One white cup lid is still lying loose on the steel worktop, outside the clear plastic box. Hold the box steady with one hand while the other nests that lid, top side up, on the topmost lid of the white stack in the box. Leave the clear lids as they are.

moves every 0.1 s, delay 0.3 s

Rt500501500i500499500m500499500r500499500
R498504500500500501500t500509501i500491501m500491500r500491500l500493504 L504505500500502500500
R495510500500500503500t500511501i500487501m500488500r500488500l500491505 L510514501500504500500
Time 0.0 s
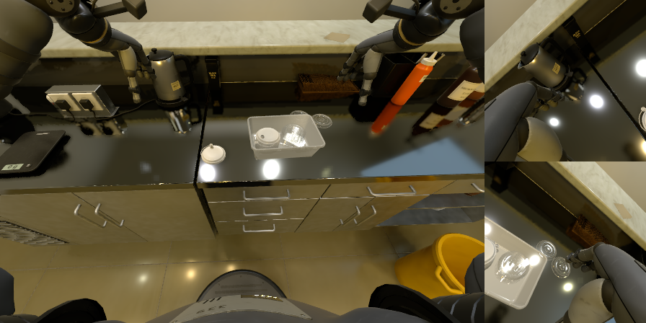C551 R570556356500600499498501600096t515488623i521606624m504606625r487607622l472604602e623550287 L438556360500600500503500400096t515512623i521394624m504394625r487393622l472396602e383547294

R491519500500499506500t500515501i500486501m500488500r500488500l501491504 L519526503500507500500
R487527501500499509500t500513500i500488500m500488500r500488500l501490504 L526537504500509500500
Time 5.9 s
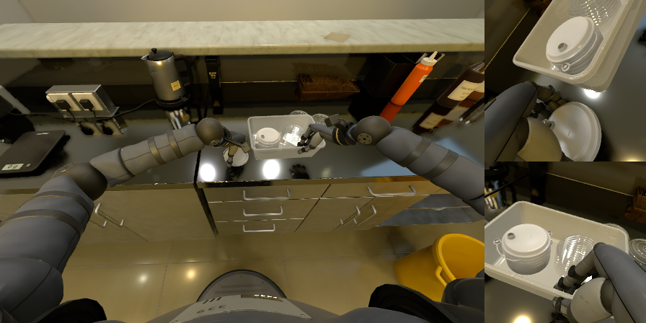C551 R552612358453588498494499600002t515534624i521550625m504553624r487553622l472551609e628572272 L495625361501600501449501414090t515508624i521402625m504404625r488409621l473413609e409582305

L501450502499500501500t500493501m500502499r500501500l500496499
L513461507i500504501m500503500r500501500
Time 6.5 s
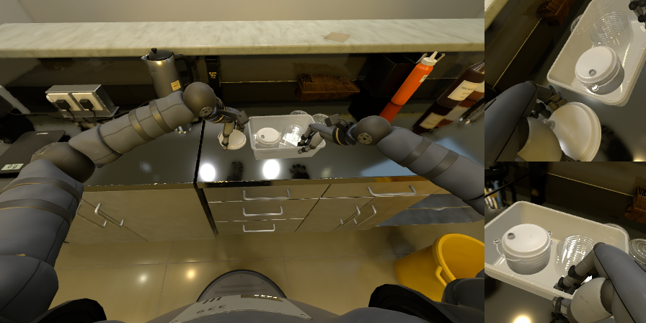C551 R552612358453588498494499600002t515534624i521550625m504553624r487553622l472551609e628572272 L496601364500600500449500414087t515505625i521403626m504402625r487408621l472407608e414570312

L518504510
L510503506
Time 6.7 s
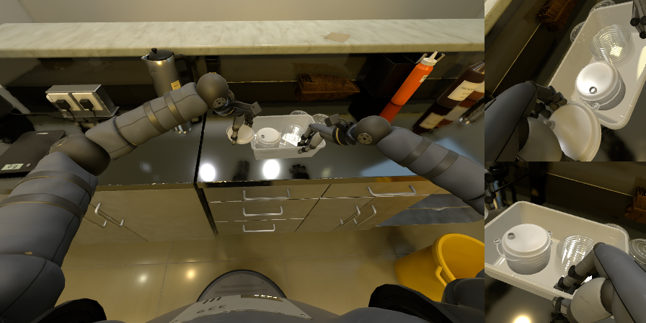C551 R552612357453588498494499600002t515534624i520550625m504553624r487553622l471552609e628572272 L506601368500600499449499414087t515505625i521404626m504403625r488408621l472407608e421569314

L504501502
Rt502512497l501499500
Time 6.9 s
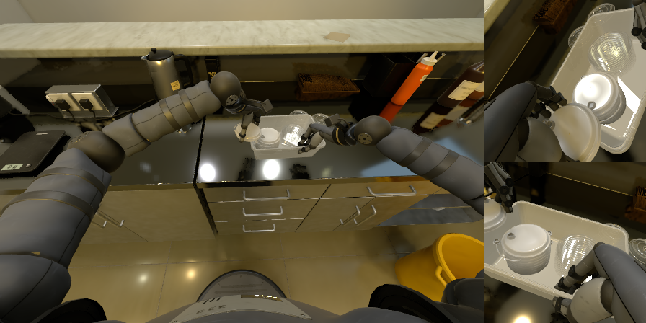C551 R552612358453588498494499600002t515534624i520550625m504553624r487553622l471552609e628572272 L510602371499600499449499414086t514504625i521404626m504403625r488408621l472407608e426569316

L500500500
hold
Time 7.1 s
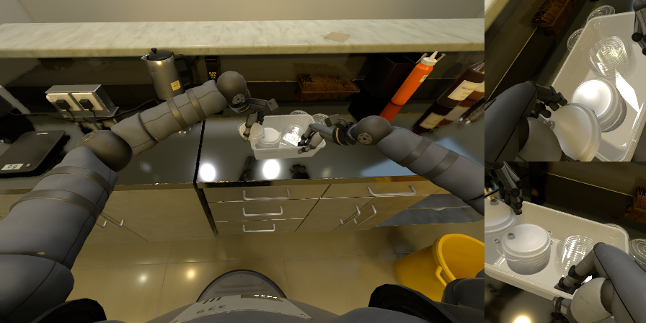C551 R552612358453588498494499600002t515534624i520550625m504553624r487553622l471552609e628572272 L511602371500600499449499414086t514504625i521404626m504403625r488408621l472407608e428569316

hold
L508501501
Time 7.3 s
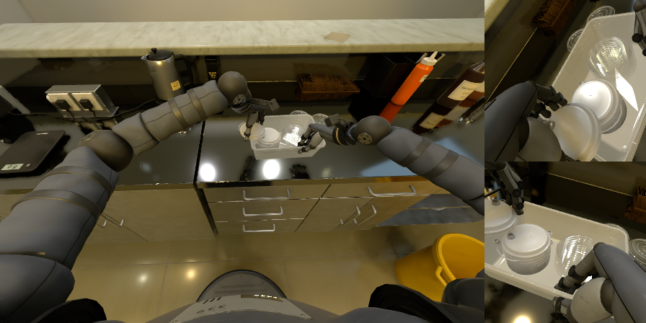C551 R552612358453588498494499600003t515534624i520550625m504553624r487553622l471552610e628572272 L511602372500600499449499414086t514504625i521404626m504403625r488408621l472407608e428569316

L516502504t501496501e515494504
L523502506e522496504
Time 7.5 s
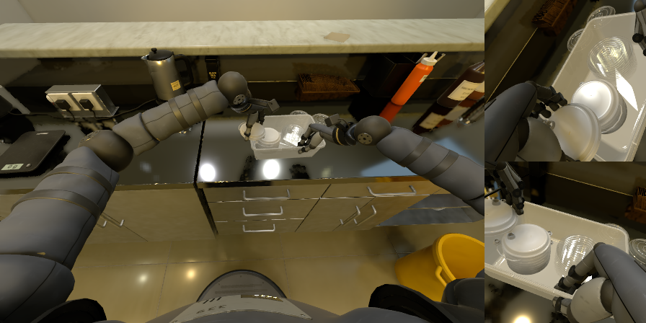C551 R552612358453588498494499600003t515534624i520550625m504553624r487553622l471552610e628572272 L511602372500600499449499414085t514504625i521404626m504404625r488408621l472407608e428570316

L525503507e526497504
L525505506
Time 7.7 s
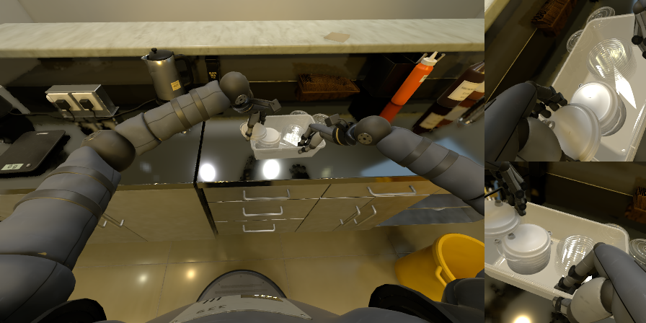C551 R552612358453588498494499600003t515534624i520550625m504553624r487553622l471552610e628572272 L516603373500600499449499414085t515504625i521404626m504404625r488408621l472407608e431569316

L521506505
L514510503
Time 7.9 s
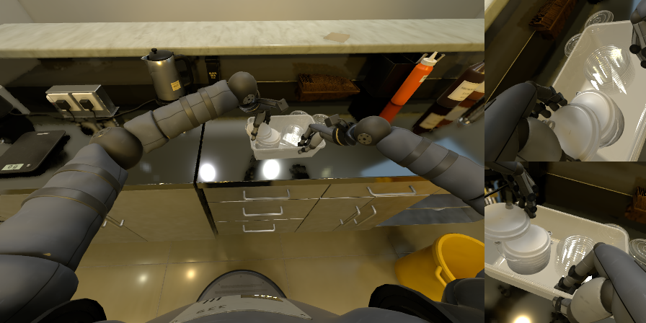C551 R552612357453588498494499600003t515534624i520550625m504553624r487553622l471552610e628572272 L521604374499600499449499414085t515504625i521404626m504404625r488408621l472407608e436568317

L506513502
L501513501
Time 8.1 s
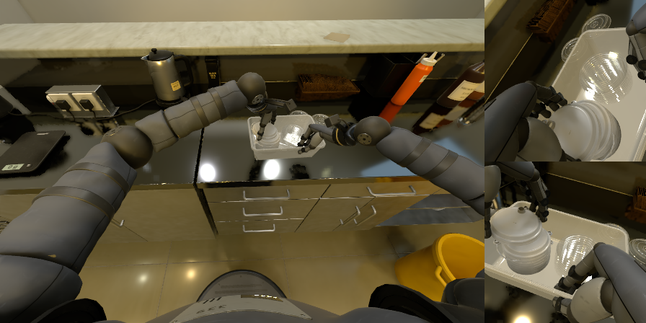C551 R552613358453588498494499600003t515534624i520550625m504553624r487553622l471552610e628572272 L525605375500600499449499414085t515504625i521404626m504404625r488408621l472407608e441568317

L501511500
L500508500
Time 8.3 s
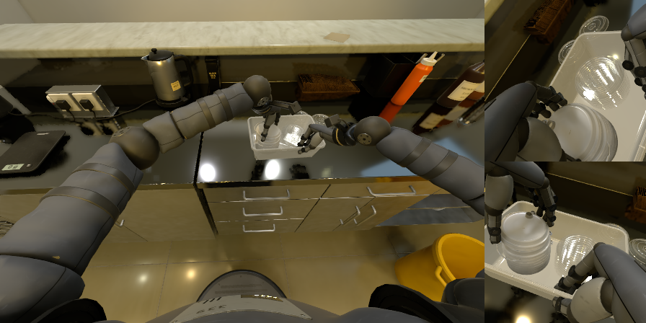C551 R552612358453588498494499600003t515534624i520550625m504553624r487553622l471552610e628572272 L526609375499600499449499414085t515504625i521404626m504404625r488408621l472407608e443569317

L500506500
hold
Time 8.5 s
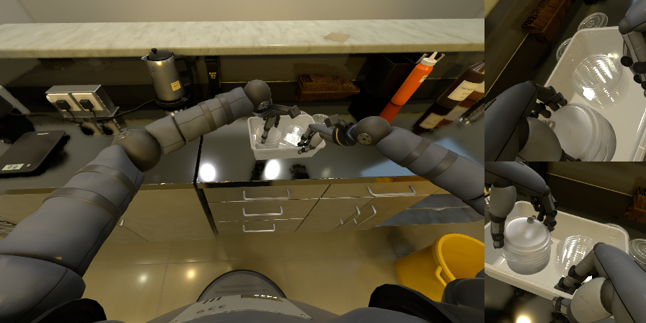C551 R552612357453588498494499600003t515534624i520550625m504553624r487553622l471552610e628572272 L527610375500600499449499414085t515504625i521404626m504404625r488408621l472407608e443571317

hold
L499501500t500497500
